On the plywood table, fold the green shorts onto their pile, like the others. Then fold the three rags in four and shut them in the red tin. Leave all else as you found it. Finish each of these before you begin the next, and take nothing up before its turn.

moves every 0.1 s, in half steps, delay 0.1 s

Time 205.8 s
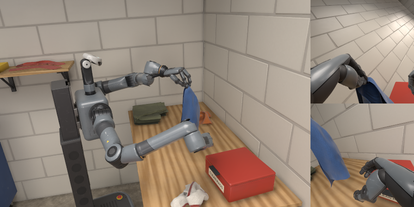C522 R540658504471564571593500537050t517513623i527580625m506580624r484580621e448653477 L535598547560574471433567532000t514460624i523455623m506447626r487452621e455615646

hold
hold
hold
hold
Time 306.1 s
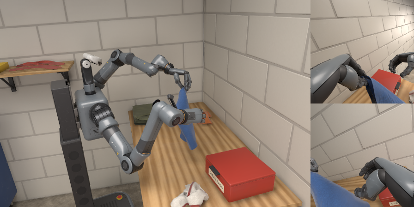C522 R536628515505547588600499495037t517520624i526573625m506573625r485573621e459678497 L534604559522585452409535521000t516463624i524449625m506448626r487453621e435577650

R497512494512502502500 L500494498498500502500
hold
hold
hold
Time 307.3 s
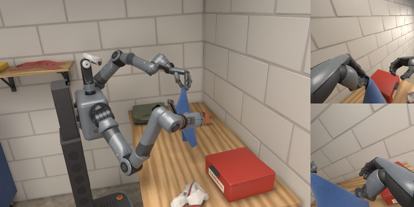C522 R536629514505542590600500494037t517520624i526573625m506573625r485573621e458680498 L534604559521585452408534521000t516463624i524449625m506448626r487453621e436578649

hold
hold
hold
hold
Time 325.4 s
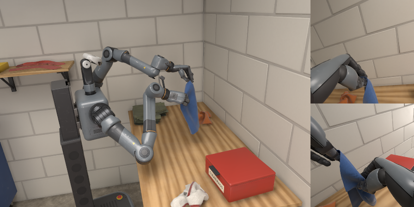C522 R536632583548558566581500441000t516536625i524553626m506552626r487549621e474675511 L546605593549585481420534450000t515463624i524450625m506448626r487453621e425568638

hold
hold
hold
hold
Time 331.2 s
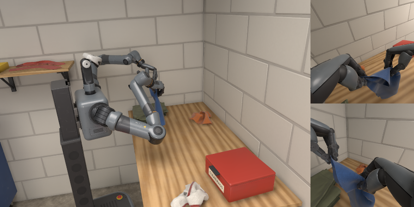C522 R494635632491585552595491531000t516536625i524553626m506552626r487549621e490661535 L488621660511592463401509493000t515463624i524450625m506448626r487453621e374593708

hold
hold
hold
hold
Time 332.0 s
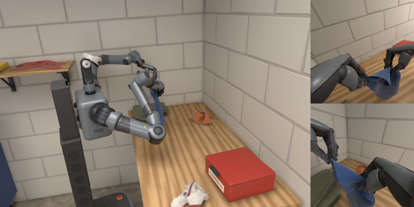C522 R494635632491585552595491531000t516536625i524553626m506552626r487549621e490661535 L488621660511592463401509493000t515463624i524450625m506448626r487453621e374593708

hold
hold
hold
R497526504500500502500 L498520502500500502500
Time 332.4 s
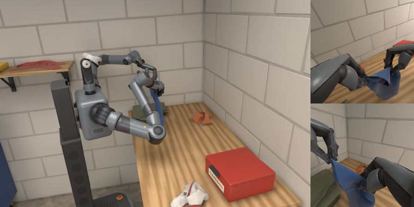C522 R494635632491585552595491531000t516536625i524553626m506552626r487549621e490661535 L488621660511592463401509493000t515463624i524450625m506448626r487453621e374593708

R495552509499500504500 L494542503501500504500e496504501
R495564511499500504500e485526480 L495552505501500506500
R497562510499500504500 L497550504501500504500
R505558509 L507552505
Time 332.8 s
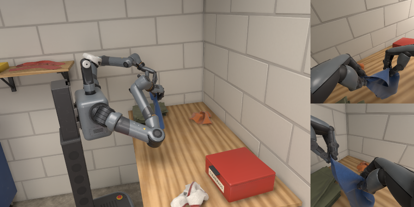C522 R493646634489585552595494531000t516536625i524553626m506552626r487549621e487666532 L487630661509593464400506493000t515463624i524450625m506448626r487453621e373594709

R517554506 L519552506
R525552505 L525554505
R529552506 L527552504
R540554509 L540554509e540488497
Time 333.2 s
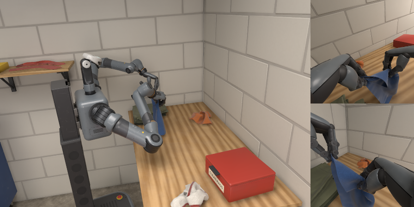C522 R497657636488585552595494531000t516536625i524553626m506552626r487549621e484671528 L491641662508593464400506493000t515463624i524450625m506448626r487453621e378594709

R552556511502500498500 L552556511500500498500e554484495
R560558512 L560558514499500496500e562490494
R562558512502502498500 L560558514e564496493
R560556514501502496500 L560558512499500496500e566500493
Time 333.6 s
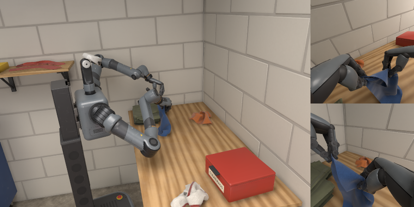C522 R508670638489585552595494531000t516536625i524553626m506552626r487549621e481675525 L502653665509593463400507493000t515463624i524450625m506448626r487453621e391592708

R558558514501500496500 L558558514499500496500e567506491
R558558512501500496500 L558556514499500496500e564516493
R558556512503500496500 L560556514499498494500e561532500
R556554513503500496500 L560556514501498494500e559536500
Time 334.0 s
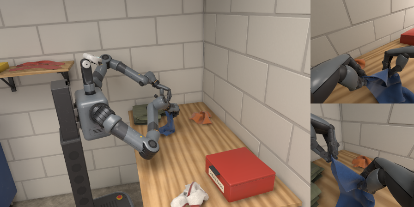C522 R521682641491585552595490531000t516536625i524553626m506552626r487549621e479677526 L515666667511592463401509494000t515463624i524450625m506448626r487453621e405595706

R556556513501500496500 L560556514501500494500
R556556513501500494500 L560554514499500494500e556550498
R556554511 L560554514499498494500e552556499
R544544510503502496500 L554550515499498494500
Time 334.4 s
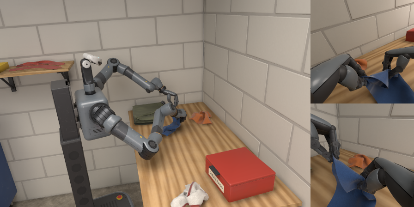C522 R533695643494584553594487531000t516536625i524553626m506552626r487549621e479679529 L528678670514592463401513493000t515463624i524450625m506448626r487453621e418605705

R531532508503502494500 L548542512501500494500
R525526505 L544538510501500494500
R521522505501500496500 L542536511501500494500
R517516504 L542538513
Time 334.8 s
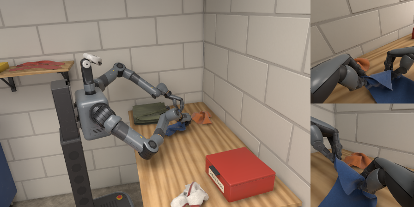C522 R541702645497584554594484530000t516536625i524553626m506552627r487549621e478681532 L538688672518592464402516494000t515463624i524450625m506448626r487453621e426612702

R508508501 L542538513500498498500e536540483
R504502499 L542536511e531558490
R504502499 L540540511e527568490
R504502501 L542538511e524566485
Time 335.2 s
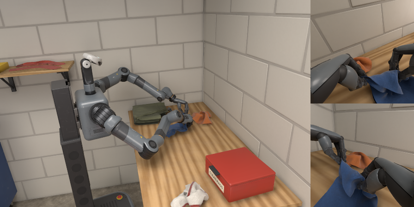C522 R543704645498584555594483530000t516536625i524553626m506552627r487549621e478681532 L547697674519591464402518493000t515463624i524450625m506448626r487453621e433623699

R504504501 L538536509e526562482
L523522505e513538488
Le505512495
hold
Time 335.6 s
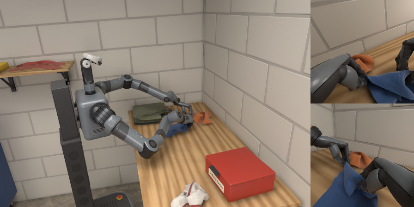C522 R543705646498584555594483530000t516536624i524553626m506552626r487549621e478681533 L553703675519591464402517493000t515463624i524450625m506448626r487453621e436632697

hold
L500500502
hold
Rt506542477i498474487m500485491
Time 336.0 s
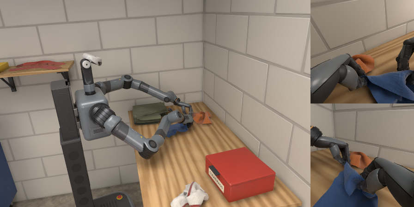C522 R543704646498584555594483530000t516536624i524553626m506552626r487549621e478681533 L553703676519591464402518493000t515463624i524450625m506448626r487453621e436632697

Rt504526488i499488494m500496495r499508501
Rt501499497i501508499m500513500r499517501
Rt501483499i502519500m500520499r498520500
Rt500479500i502520499m500519499r498519500
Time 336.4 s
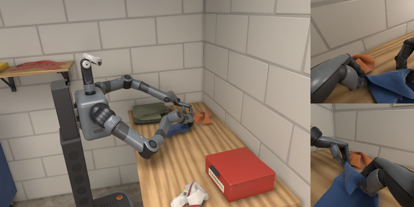C522 R543704645498584555594483530010t517536622i525561625m506562626r486563622e478681533 L553703676519591464402518493000t515463624i524450625m506448626r487453621e436632697

Rt500481501i502516499m500513499r499511499
Rt500493500i501506499m500505499
Ri500501500m500501500
Rt500501500i500499500
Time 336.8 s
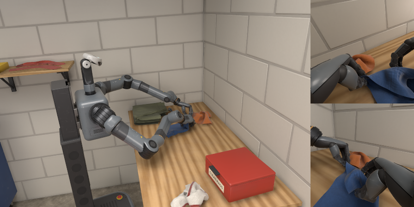C522 R543704645498584555594483530040t517519623i526575625m506574624r485574621e478681533 L553703676519591464402518493000t515463624i524450625m506448626r487453621e436632697

R500498500
R500494498i500499500
R499490494
R501486490
R500478486e506486483
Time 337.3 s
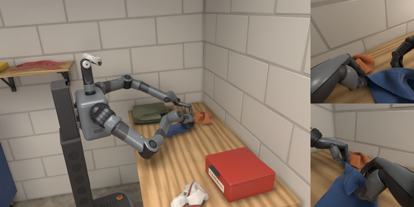C522 R543702644498584555594483530039t517519623i526574625m506574625r485574621e478680532 L553703676519591464402518493000t515463624i524450625m506448626r487453621e437632697

R501470480e507482479
R499466478e507484477
R497468478e505486479
R490472485494498501500
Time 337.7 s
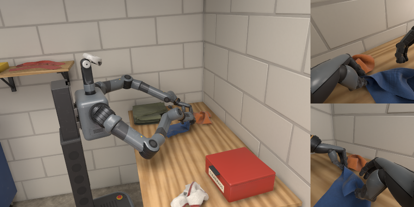C522 R543696640498584555594483530039t517519623i526574625m506574625r485574621e480677527 L553703676519591464402518493000t515463624i524450625m506448626r487453621e437632697

R483478490490496501500
R477482491488496502500
R475480493486498502500
R475480493486498502500
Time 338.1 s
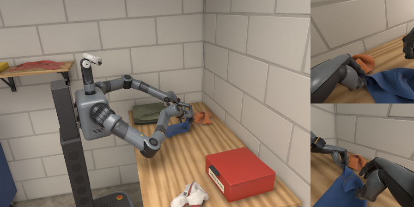C522 R539691638496588547593486533038t517519623i526574625m506574625r485574621e482673525 L553703676519591464402518493000t515463624i524450625m506448626r487453621e437632697

R475480493486496502500
R475482493486496502500
R477484493488496500500
R487490496
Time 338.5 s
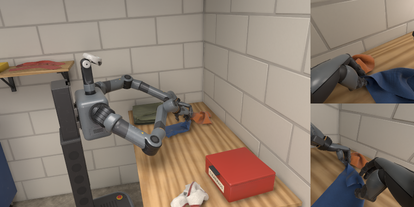C522 R533688636494592539592490537038t517519623i526574625m506574625r485574621e484670525 L553703676519591464402518493000t515463624i524450625m506448626r487453621e437632697

R496496499
hold
hold
R508508517492496499500r500498500
R516518532483492496500t500506500i500497500m500498500
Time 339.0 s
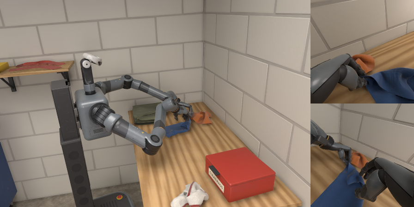C522 R533688636494593537592491538038t517519623i526574625m506574625r485574621e485669527 L553703676519591464402518493000t515463624i524450625m506448626r487453621e437632697

R521522539479492493500t500502500i500498500
R521524538479492493500t500507499i500496499m500498499
R519522538479490493500t500499500i500500501m500499500
R517522538481490492500i500501500
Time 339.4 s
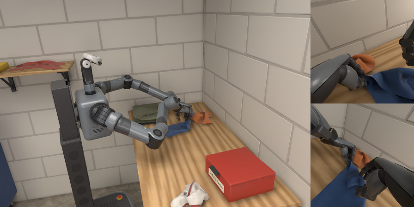C522 R538693644496597522589493545031t517524623i526571624m506572624r485572621e489665538 L553703676519591464402518493000t515463624i524450625m506448626r487453621e437632697

R517520538481492492500
R519524536481492492500
R516532532481494494500
R511540525483496494500
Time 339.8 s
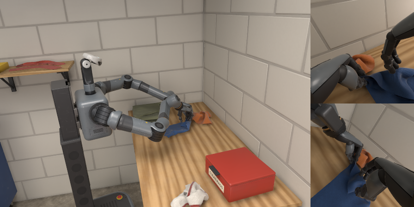C522 R542698651500600507586496551034t517522623i526572624m506572625r485572621e490662551 L553703676519591464402518493000t515463624i524450625m506448626r487453621e437632697

R506538515
R503530506498498498500
R502518498
R500506498
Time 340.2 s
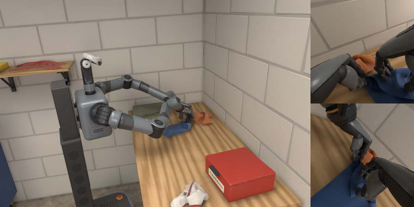C522 R543706653502600501585498553034t517522623i526572624m506572625r485572621e490663555 L553703676519591464402518493000t515463624i524450625m506448626r487453621e437632697

hold
hold
R498506498
R496512497e501500496
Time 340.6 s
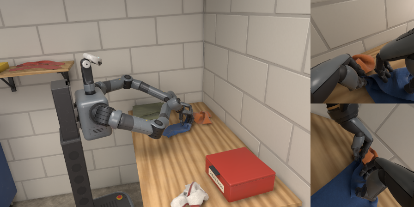C522 R543706653502600501585498553034t517522623i526572624m506572625r485572621e489663554 L553703676519591464402518493000t515463624i524450625m506448626r487453621e437632697

R496514499
R498510500
R498508500
hold
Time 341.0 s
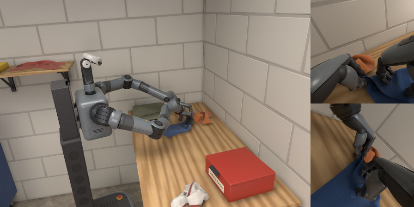C522 R543709653502600501585498553034t517522623i526572624m506572625r485572621e489664554 L553703676519591464402518493000t515463624i524450625m506448626r487453621e437632697

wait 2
Rt500504500i500496500m500495500r500495500
hold
Ri500496500m500495500r500495500
Rt500503500i500496500m500495500r500495500
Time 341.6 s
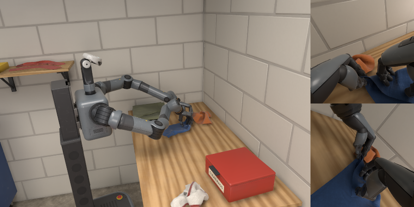C522 R543709653502600501585498553028t517525623i526569624m506568625r486568621e489664554 L553703676519591464402518493000t515463624i524450625m506448626r487453621e437632697

Rt500503500i500496500m500495500r500495500
Rt500503500i500496500m500495500r500495500
Rt500504500i500496500m500495500r500495500
Rt500504500i500496500m500495500r500495500
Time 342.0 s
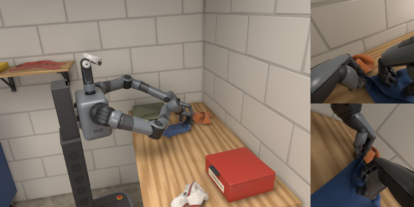C522 R543709653502600501585498553020t517527623i525565624m506562625r486562621e489664554 L553703676519591464402518493000t515463624i524450625m506448626r487453621e437632697

Rt500504500i500496500m500495500r500494500
Rt500504500i500496500m500495500r501494500
Rt500504500i500495500m500495500r501494500
Rt500505500i500495500m500495500r501494500
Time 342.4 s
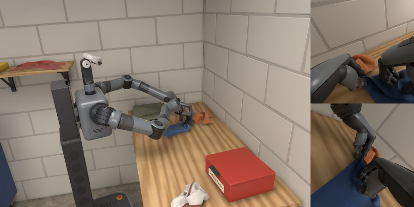C522 R543709653502600501585498553011t517531624i525560625m506556625r487556621e489664554 L553703676519591464402518493000t515463624i524450625m506448626r487453621e437632697

Rt500505500i500495500m500494500r501494499
Rt500506500i500495500m500494499r501494499
Rt500507500i500495500m500494499
Rt500507500i499494500
